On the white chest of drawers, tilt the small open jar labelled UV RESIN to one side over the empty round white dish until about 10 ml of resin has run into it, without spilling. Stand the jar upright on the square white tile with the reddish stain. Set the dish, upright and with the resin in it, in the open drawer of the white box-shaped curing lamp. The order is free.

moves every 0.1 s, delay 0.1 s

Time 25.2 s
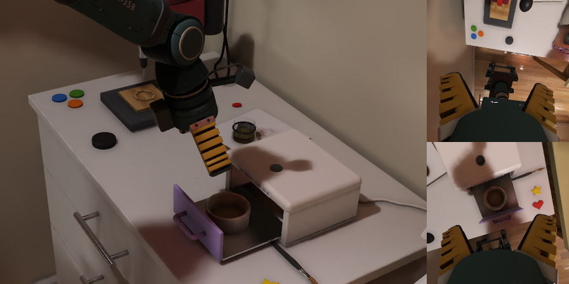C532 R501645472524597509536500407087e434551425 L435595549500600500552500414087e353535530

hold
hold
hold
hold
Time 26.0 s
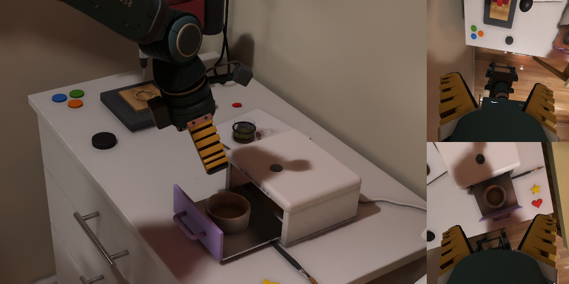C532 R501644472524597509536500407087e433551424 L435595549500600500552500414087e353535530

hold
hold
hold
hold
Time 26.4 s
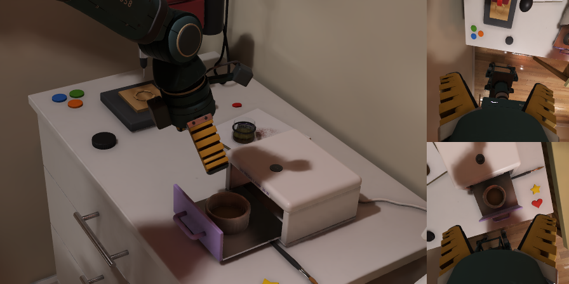C532 R501644472524597509536500407087e434551424 L435595549500600500552500414087e353535530

hold
hold
hold
hold
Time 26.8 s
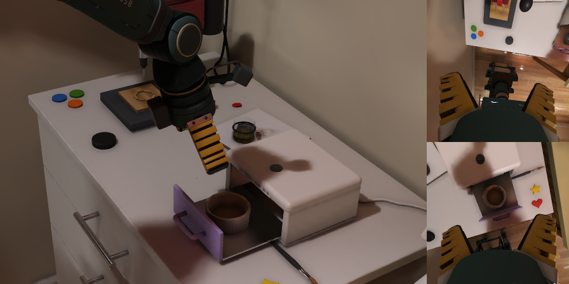C532 R501644472524597509536500407087e434551424 L435595549500600500552500414087e353535530

done
